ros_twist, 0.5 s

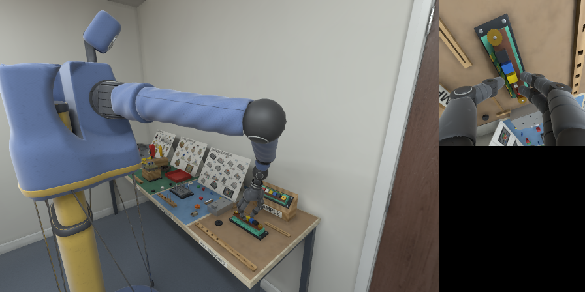R 576 -477 75, -3 23 -97, -91 40 12, 29, tips 0 -27 177, 15 25 178, -15 25 178. Base. Camera -179 -1102 720, 64 72 -26, 75 -67 -1

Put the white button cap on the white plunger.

twist: {linear: {x: -0.018, y: 0.106, z: 0.082}, angular: {x: 0.00, y: 0.00, z: -0.17}}
gripper: {position: 0.030}
thumb: {thumb_x: 0.000, thumb_y: 0.000, thumb_z: 0.000}
index: {index_x: 0.000, index_y: 0.000, index_z: 0.000}
middle: {middle_x: 0.000, middle_y: 0.000, middle_z: 0.000}
cmd_vel: {linear: {x: 0.000, y: 0.000}, angular: {z: 0.000}}
